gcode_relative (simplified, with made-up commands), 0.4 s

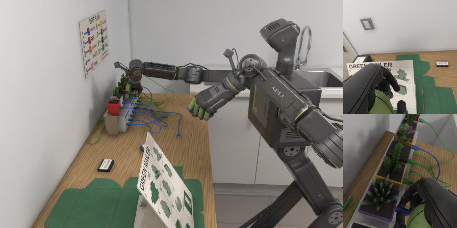R 647 -440 128, 38 10 -92, -28 -94 -21, 0, tips 16 36 105, 18 57 108, 7 45 63, -10 43 56, -22 42 51. L 390 248 337, 12 -41 -90, -96 -27 0, 9, tips 17 -30 107, 18 -64 108, 6 -43 74, -10 -40 66, -21 -39 60. Base. Camera 586 1164 764, -10 -91 -41, -99 11 -1

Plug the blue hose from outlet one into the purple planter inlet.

T1 G91 G1 X4.2 Y0.9 Z1.9
T1 M100 (thumb) -1.2 0.2 -1.2
T2 G91 G1 X0.5 Y-0.4 Z-0.1 A0.0 B0.0 C0.0 S8.7
